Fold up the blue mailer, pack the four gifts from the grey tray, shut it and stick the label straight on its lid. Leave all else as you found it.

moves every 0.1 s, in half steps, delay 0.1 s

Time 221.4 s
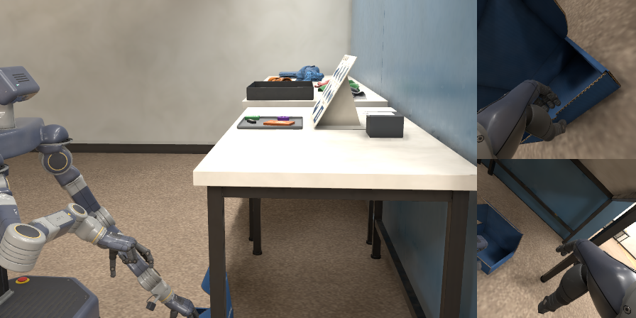C512 R413660623524597502596475509096t515487623i524606624m506606626r490540566l479539560e367609541 L442752692502598521401500511032t515476624i521430625m504427625r488429622l472426610e363656721

L499530502t500497500i500504500m500504500l500504500
L499518502t500497499m500501499
Lt501490498i500506499m500503499
L500498500t500499500i500501500m500503500
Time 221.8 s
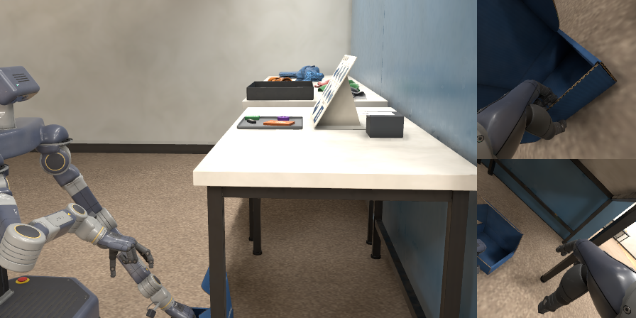C512 R413660623524597502596475509096t515487623i524606624m506606626r490540566l479539560e367609541 L442757692502598520401500511025t515472624i521434625m504431625r488433622l472431610e365656718

Lt500496499i500503499m500501500r500504500l500505500
Lt499501501i500502501m500501501r500503500l500504500
Lt499498501i500504501m500504501r500505500l500506500
Lr500505500l501506500
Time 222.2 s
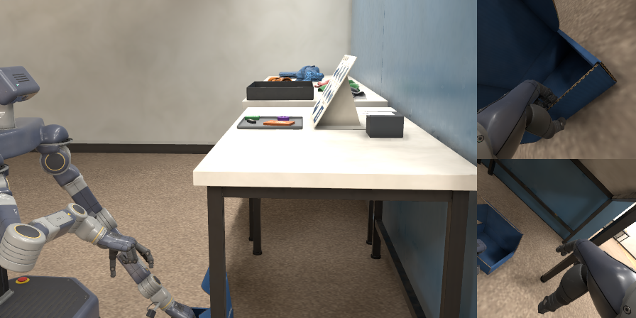C512 R413660623524597502596475509096t515487623i524606624m506606626r490540566l479539560e367609541 L442757692502598520401500511019t515469624i521438625m504433625r488436622l472435610e365656718

Lt500496500i500506500m500505500r500505500l501506500
Lt500495500i500507500m500506500r500505500l500506500
Lt500495500i500507500m500506500r500505500l500506500
Lt500495500i500507499m500506500r500505500l500506500
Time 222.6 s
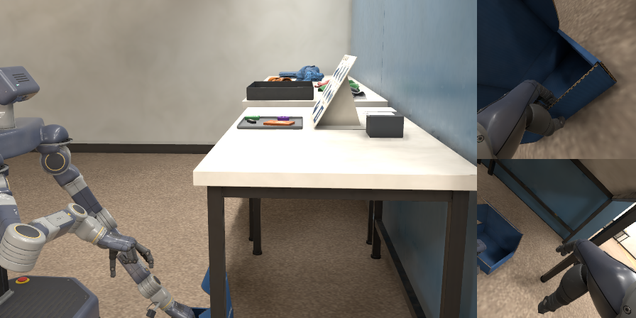C512 R413660623524597502596475509096t515487623i524606624m506606626r490540566l479539560e367609541 L442757692502598520401500511008t515465625i521444626m504440626r488442622l472442610e365656718

Lt500500499m500506499r500505500
Lm500506499r500504500
Lt500496499i500503499m500501499r500505500l500502500
Lt502480494i499510496m500503498r500505500l500503500
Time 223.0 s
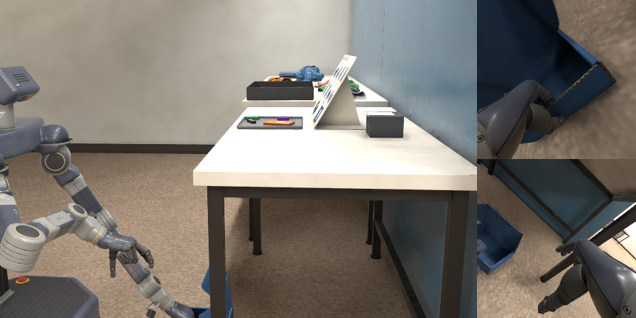C512 R413660623524597502596475509096t515487623i524606624m506606626r490540566l479539560e367609541 L442757692502598520401500511002t515465624i521448626m504447625r488448622l472447610e365656718

Lt504467486i498517492m500506496
Lt505462479i498521489m500508495r501507497
Lt505463480r501509495l501503499
Li496522489m501507497
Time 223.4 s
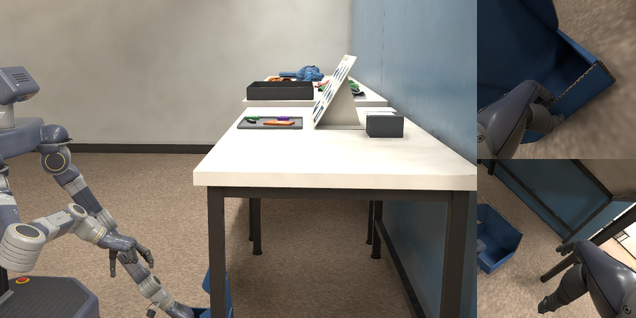C512 R413660623524597502596475509096t515487623i524606624m506606626r490540566l479539560e367609541 L442757692502598521401500511000t515461624i522449625m504448623r487449623l472449610e365656718

Ll501503499
Li498523488r502507497
Lm500506497
hold
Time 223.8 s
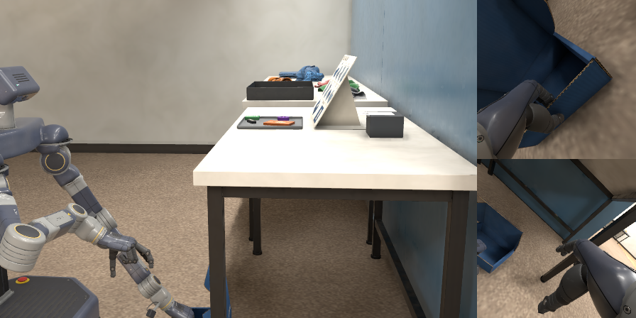C512 R413660623524597502596475509096t515487623i524606624m506606626r490540566l479539560e367609541 L442757692502598520401500511000t515461624i521449626m505449624r487451622l472451609e365656718

hold
hold
hold
Ll500500499
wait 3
L496486500
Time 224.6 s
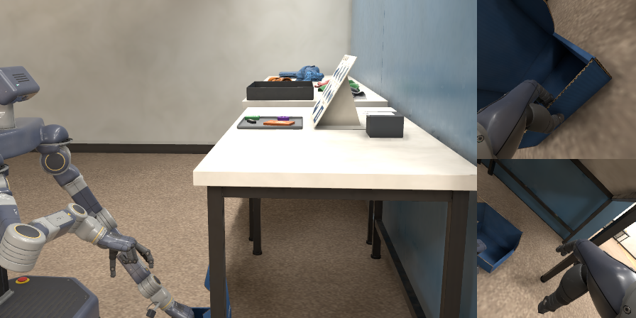C512 R413660623524597502596475509096t515487623i524606624m506606626r490540566l479539560e367609541 L442757692502598520401500511000t515461624i521449626m504449624r487451622l472451608e365656718

L493472501r502508496l500499501
L493466501e482502527
L490468502
L487466502t504464480r501507496l501502499
